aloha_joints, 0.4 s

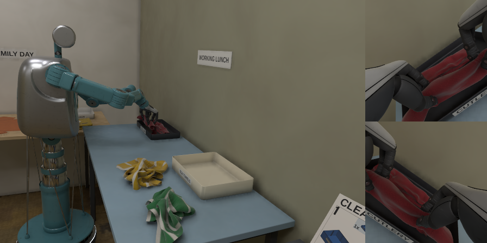R joints 75 15 -83 77 40 -63 73, 598 -13 80, 0 17 -99, 100 0 0, 5, tips 13 32 126, 21 50 126, 4 53 127. L joints 46 15 -34 86 22 -76 37, 600 117 79, 0 -18 -98, -100 0 0, 9, tips 17 -28 125, 21 -56 127, 4 -49 126. Torso joints 345. Base. Camera 85 -1766 551, 38 89 -24, 93 -38 5
[0.811, 0.265, -0.600, 1.497, 0.380, -1.328, 0.648, 0.10, 0.017, -0.028, 0.125, 0.021, -0.056, 0.127, 0.004, -0.049, 0.126, 1.313, 0.264, -1.448, 1.345, 0.692, -1.104, 1.267, 0.05, 0.013, 0.032, 0.126, 0.021, 0.050, 0.126, 0.004, 0.053, 0.127, 0.345, 0.000, 0.000, 0.000]

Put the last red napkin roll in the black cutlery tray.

[0.829, 0.242, -0.605, 1.391, 0.378, -1.253, 0.619, 0.00, 0.016, -0.039, 0.122, 0.021, -0.047, 0.124, 0.005, -0.046, 0.124, 1.294, 0.226, -1.449, 1.236, 0.691, -1.038, 1.225, 0.00, 0.016, 0.047, 0.122, 0.020, 0.044, 0.124, 0.004, 0.046, 0.124, 0.345, 0.000, 0.000, 0.000]
